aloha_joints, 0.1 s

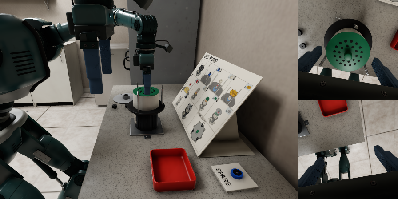R joints 123 58 -95 108 -66 106 -127, 390 -264 304, 0 1 -100, 0 -100 -1, 110. L joints 110 15 -106 82 111 -83 64, 490 32 181, 0 0 -100, 1 -100 0, 110. Torso joints 327. Base. Camera 458 -615 404, 6 92 -40, 100 -7 0
[1.919, 0.259, -1.852, 1.432, 1.933, -1.441, 1.115, 1.00, 2.143, 1.018, -1.649, 1.887, -1.144, 1.850, -2.222, 1.00, 0.327, 0.000, 0.000, 0.000]

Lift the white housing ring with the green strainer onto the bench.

[1.864, 0.265, -1.875, 1.456, 1.882, -1.387, 1.132, 1.00, 2.143, 1.018, -1.649, 1.887, -1.144, 1.850, -2.222, 1.00, 0.327, 0.000, 0.000, 0.000]
